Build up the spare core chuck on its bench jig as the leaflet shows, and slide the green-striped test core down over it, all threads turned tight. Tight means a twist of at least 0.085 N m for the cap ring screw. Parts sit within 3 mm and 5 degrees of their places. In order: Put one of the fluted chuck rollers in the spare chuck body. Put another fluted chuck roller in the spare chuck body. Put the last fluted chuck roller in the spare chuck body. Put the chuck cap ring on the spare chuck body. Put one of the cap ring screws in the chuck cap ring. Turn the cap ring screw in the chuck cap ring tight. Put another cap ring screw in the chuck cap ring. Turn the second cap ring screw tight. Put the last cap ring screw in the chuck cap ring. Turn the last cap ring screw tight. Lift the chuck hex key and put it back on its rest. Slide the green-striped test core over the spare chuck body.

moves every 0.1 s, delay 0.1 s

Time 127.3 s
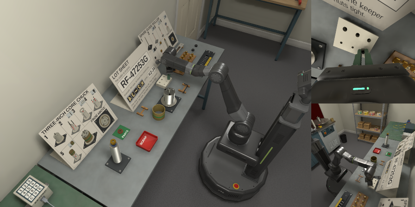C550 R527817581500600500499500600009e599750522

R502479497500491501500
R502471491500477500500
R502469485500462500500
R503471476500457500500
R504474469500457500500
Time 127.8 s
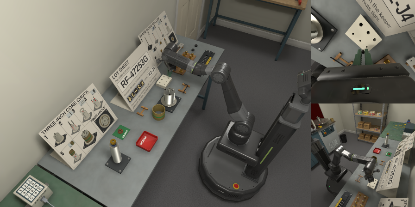C550 R528803574500600500450500587009e602747518

R504480470500455500500
R503486473500453500500
R503490473500453500500
R504490470500453500500
R505489467500453500500
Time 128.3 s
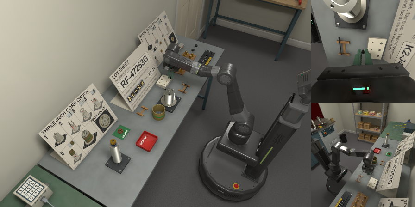C550 R530795558500600500401500515009e608741509

R505490466500453500500
R504491466500453500500
R504491467499453500500
R504492470499454500500
R504493474500456500500
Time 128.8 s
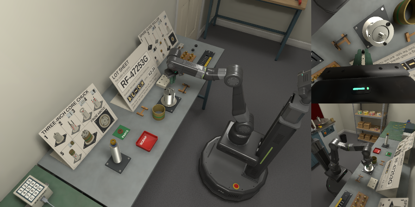C550 R531791539500600500427500432009e615737501

R503496479500465500500
R503497483500476500500
R503500486499488500500
R502502488
R502502493
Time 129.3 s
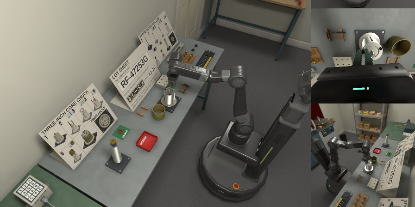C550 R532790530500600500458500409009e618736498

R502500498500500500500
R501499500
hold
R501500500
R501501500
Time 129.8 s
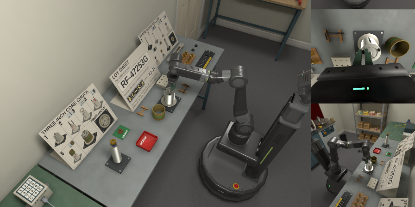C550 R532791530500600500459500409009e618736497

R501501500
R501503500
R501504500
R501504500
R501503500
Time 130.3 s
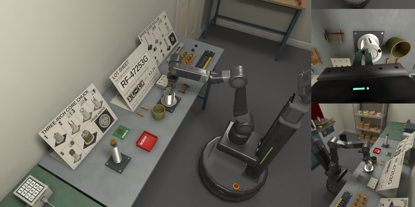C550 R532793530500600500459500409009e618736497

R501503500
R501503500
hold
R501499500
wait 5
R501499500500525501500
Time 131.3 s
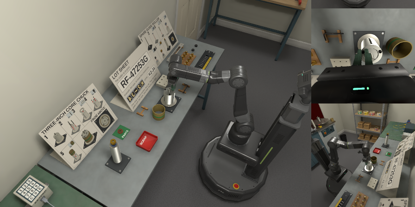C550 R532794530500600500458500409009e619736497

R501499500500550501500
R501499500500557500500
R501499500500557500500
R501499500500558500500
R501499500500558500500
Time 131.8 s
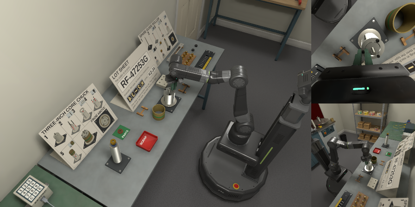C550 R532794530499600500402499479009e619735497

R501499500500558500500
R501499500500558500500
R501499500500558500500
R501499500500558500500
R501499500499558500500
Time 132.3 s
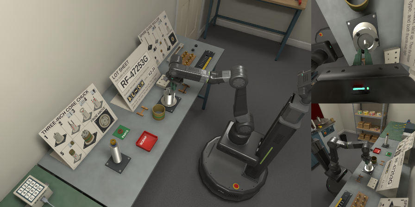C550 R532794530500600500438499579009e619735497

R501499500499557500500
R502499500500557500500
R502499500500558500500
R502499500500558500500
R502499499499558500500
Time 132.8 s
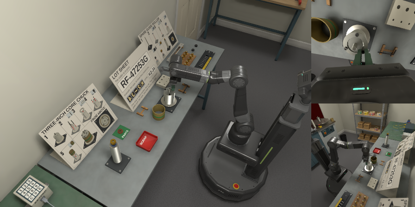C550 R532794530500600500543500590009e619735497

R501499499499558500500
R501499499500558500500
R501499499500558500500
R501499499499558500500
R501499499499558500500
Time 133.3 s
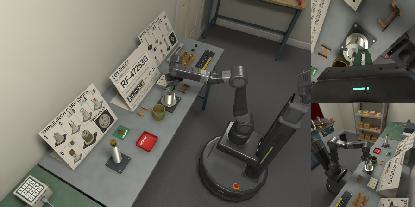C550 R532794530500600500600500501009e619736497

R501499499500558500500
R501499499500558500500
R501499499500558500500
R501499499500557500500
R501499499500554500510
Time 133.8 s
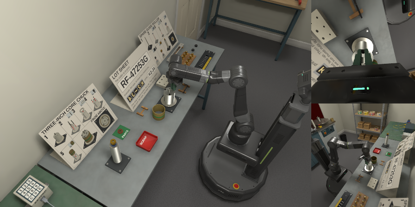C550 R532794530500600500545500411009e619736497

R501499500500534501504
hold
R501499500500501500500
hold
hold
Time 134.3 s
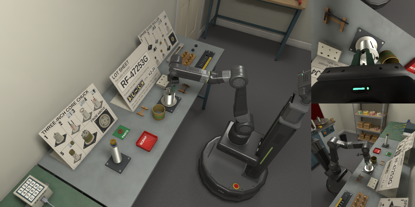C550 R532794530500600500506500400013e619736497

R501500500500496500500
R501500500500475500500
R501499500500453500500
R501499499500444500500
R501499499500443500500
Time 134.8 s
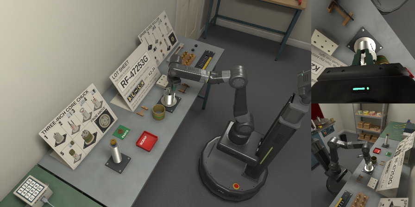C550 R532794530500600500552500414013e619736497

R501499500500442500500
R501499500500442500500
R501499500500442500500
R501499500500442500500
R501500500500442500500
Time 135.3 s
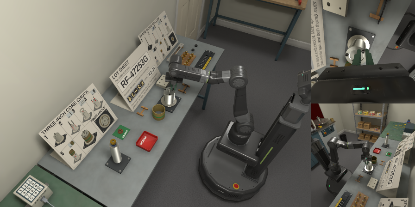C550 R532794530500600500600500509013e619736497

R501500500500442500500
R501499500500442500500
R501499500500442500500
R501499500500442500500
R501499500500442500500
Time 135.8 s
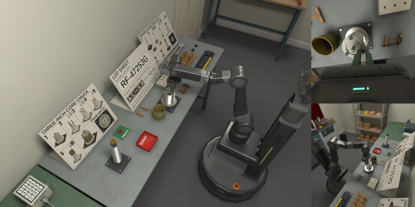C550 R532794530500600500536500593013e619736497

R501499500500442500500
R501500500500442500500
R501500500500443500500
R501499500500443500500
R501499500500442500500
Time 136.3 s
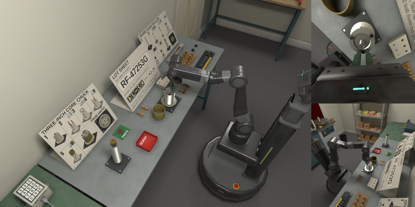C550 R532794530500600500432500574013e619736497

R501499500500442500500
R501499500500442500500
R501499500500442501500
R502500500500442501500
R502499500500442500500
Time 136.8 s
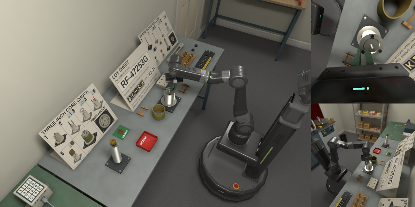C550 R532794530500600500404500472013e619736497

R501499500500442500500
R500499500500446500487
R501499500500467500500
R501500499500489501500
hold
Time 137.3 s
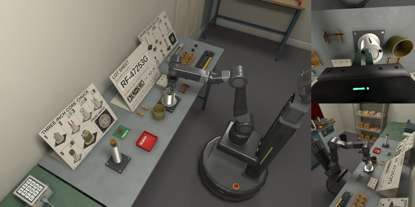C550 R532794530500600500458500409008e619736497

R501500499500500500500
hold
hold
R502500500500525500500
R502500500500550500500
R501500499500558500500
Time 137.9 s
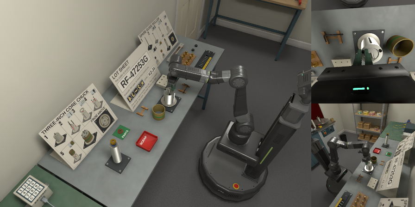C550 R532794530500600500437500423008e619735497

R501500499500558500500
R501500499499558500500
R501500499499559500500
R501500499500559500500
R501500499500558500500
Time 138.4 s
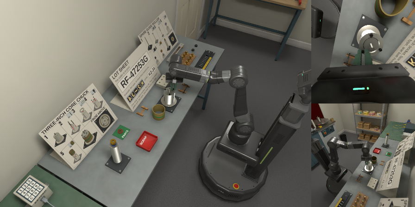C550 R532794530500600500403500523008e619736497

R501500499499558500500
R501500499499558500500
R501500499500558500500
R501500499500558500500
R501500499500557500500
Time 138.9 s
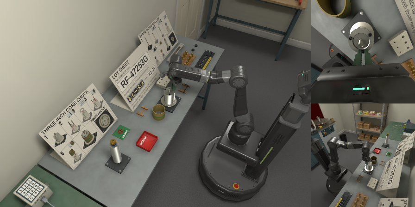C550 R532794530500600500478500598008e619736497

R501500500499557500500
R501500500499558500500
R501500500500558500500
R501500500500558500500
R501500500500558500500
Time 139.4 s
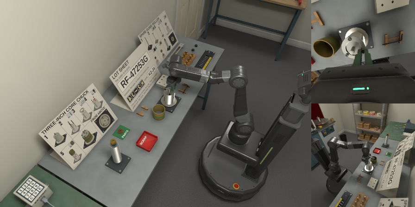C550 R532794530500600500578500563008e619736497

R501500500500558500500
R501500500500558500500
R501500500500558500500
R501500500500558500500
R501500500500558500500
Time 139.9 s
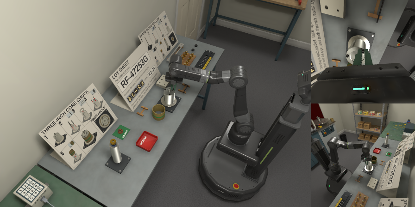C550 R532794530500600500591500458008e619736497

R501500500500558500500
R501500500500558500500
R501500500500554500510
R501500500500533500505
R501500500500511500500
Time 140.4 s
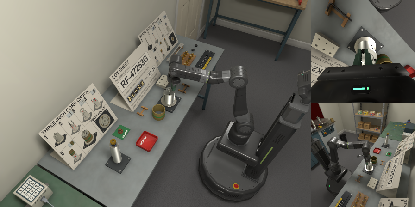C550 R532794530500600500510500400008e619736497

hold
hold
hold
R501499500500496500500
R501499500500475500500
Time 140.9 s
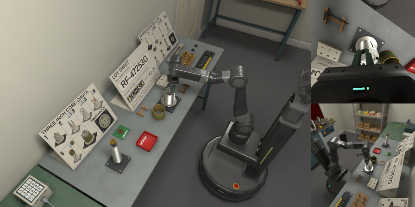C550 R532794530500600500506500400013e619736497

R501499500500453500500
R502499500500444500500
R501499499500442500500
R501499499500442501500
R501499500500442501500
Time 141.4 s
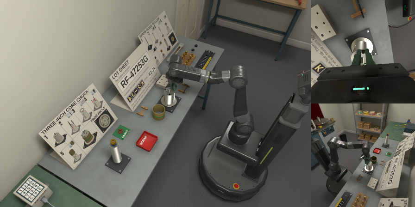C550 R532794530500600500584500445013e619736497

R501499501500442500500
R501499500500442500500
R501500500500442500500
R501499500500443500500
R501499500500443500500
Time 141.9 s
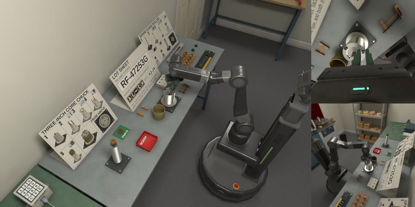C550 R532794530500600500586500551013e619736497

R501499500500442500500
R501500500500442500500
R501500500500442500500
R501499500500442500500
R501499500500442500500
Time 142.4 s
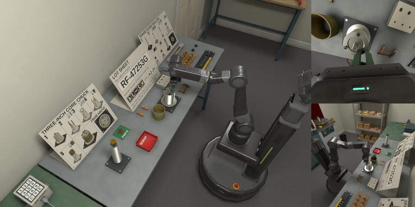C550 R532794530500600500493500600013e618736497

R501499500500442501500
R502499499500442501500
R502499500500442500500
R501500500501442500500
R500500500500442500500
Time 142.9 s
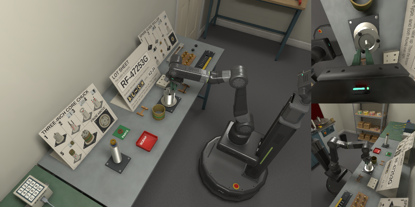C550 R532794530500600500407500537013e619736497

R501499500500442500500
R501499500500442501500
R501499499500442501500
R501499500500442500500
R501499500500446500487
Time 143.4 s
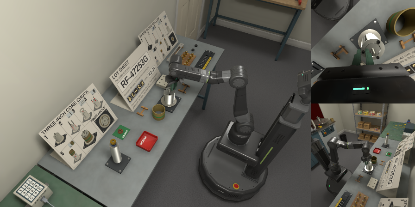C550 R532794530500600500426500433013e619736497

R501499500500467500500
hold
hold
hold
hold
hold
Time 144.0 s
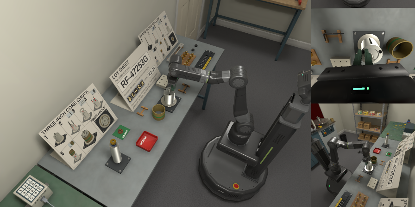C550 R532794530500600500458500409009e619736497

hold
R501500500500524501500
R501500500500549501500
R501500500500557500500
R501500500500558500500
R501500500500558500500
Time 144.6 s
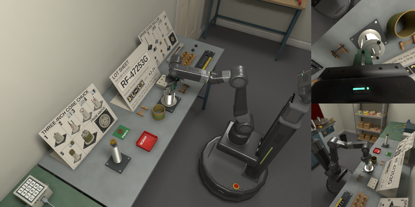C550 R532794530500600500405500468009e619735497

R501500500500558500500
R501500500500558500500
R501500500500558500500
R501500500499558500500
R501500500499558500500
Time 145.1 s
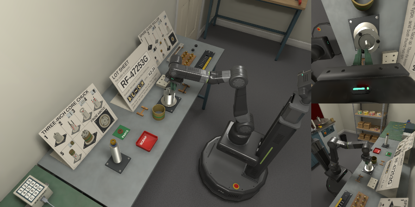C550 R532794530500600500430500571009e619736497

R501500500500558500500
R501500500500557500500
R501500500500557500500
R501500500500558500500
R501500500500558500500
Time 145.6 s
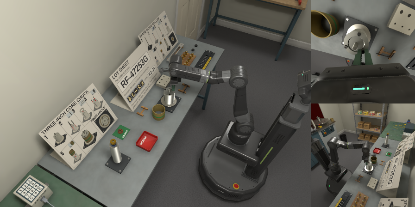C550 R532794530500600500533500595009e619736497

R501500500500558500500
R501500500500558500500
R501500499500558500500
R501500499500558500500
R501500499500558500500
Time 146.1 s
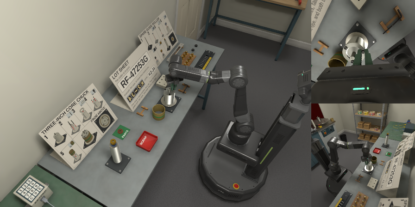C550 R532794530500600500599500512009e619736497

R501500500500558500500
R501500500500558501500
R501500500500558501500
R501500499500558500500
R501500499500558500500
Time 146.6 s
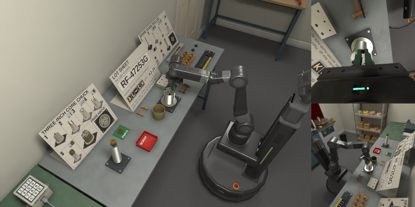C550 R532794530500600500554500416009e619736497

R501500499500554500510
R501500500500533500504
R501500500500511501500
hold
hold
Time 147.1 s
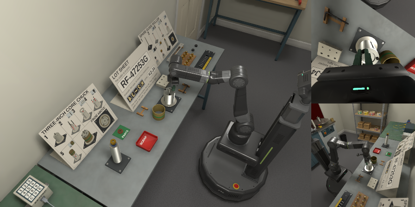C550 R532794530500600500505500400018e619735497

hold
R501499500500496500500
R501499500500475500500
R501499500500453500500
R501499500500444500500
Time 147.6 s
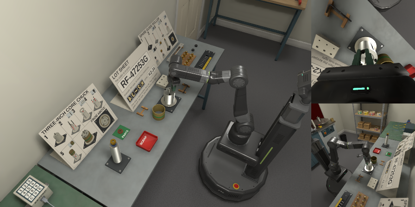C550 R532794530500600500542500409013e619735497

R501499500500442500500
R501499500500442500500
R501499500500442500500
R501499499500442500500
R501499499500442500500
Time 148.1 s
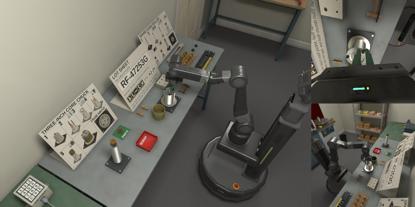C550 R532794530500600500600500497013e619736497

R501499500500442500500
R501500500500442500500
R501500500500442500500
R501499500500442500500
R501499500500442500500
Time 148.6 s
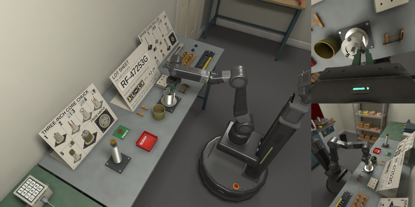C550 R532794530500600500546500589013e619736497

R501499500500442500500
R501499500500442500500
R501499500500443500500
R501500500500443500500
R501500500500442501500
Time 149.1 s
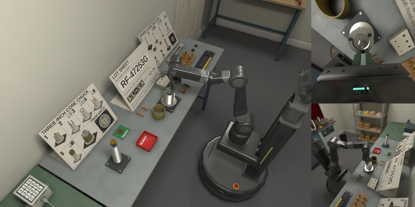C550 R532794530500600500441501581013e618736497

R501499500500442501500
R502499500500442500500
R501499500501442500500
R501499500500442501500
R501499500500442500500
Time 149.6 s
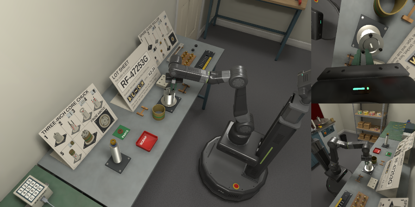C550 R532794530500600500402500482013e619736497

R501499500500442500500
R501500499500442500500
R501499500500446501487
R501499500500467501500
R501499500500489500500
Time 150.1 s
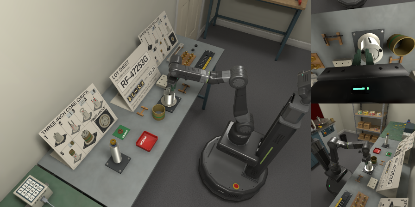C550 R532794530500600500457500410012e619735497

hold
hold
hold
R501500500500524500500
R501500500500548500500
R501500500500556500500
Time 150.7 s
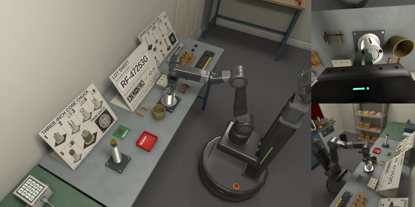C550 R532794530500600500437500422008e619736497

R501500500500557500500
R501500500500557500500
R501500500500556500500
R501500500500556500500
R501500500500556500500
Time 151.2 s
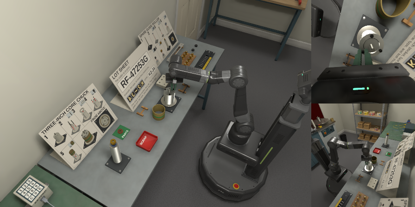C550 R532794530500600500402500520008e619736497

R501500500500556500500
R501500500500557500500
R501500500500557500500
R501499500500556500500
R501499500500556500500
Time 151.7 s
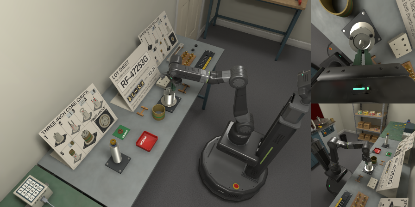C550 R532794530500600500472500596008e619736497

R501499500500557500500
R501499500500557500500
R501499499500556500500
R501499499500556500500
R501499499500556500500
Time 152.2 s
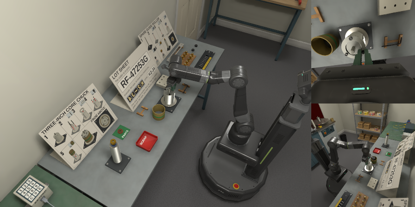C550 R532794530500600500572500570008e619736497

R501499499500557501500
R501499499500557501500
R501499499499556500500
R501499499499556500500
R501499499500556501500
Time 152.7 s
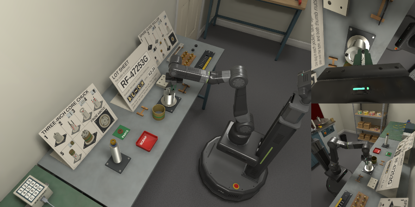C550 R532794530500600500595500469008e619736497

R501499500500553501510
R501499500500533500504
R501499500500511500500
hold
hold
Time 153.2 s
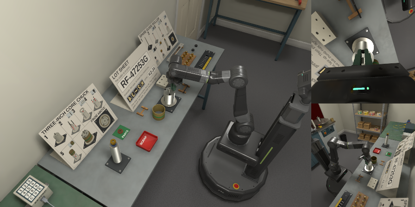C550 R532794530500600500560500420012e619736497

hold
hold
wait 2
R501489500
R503478501500499500500
R509478505500493501500
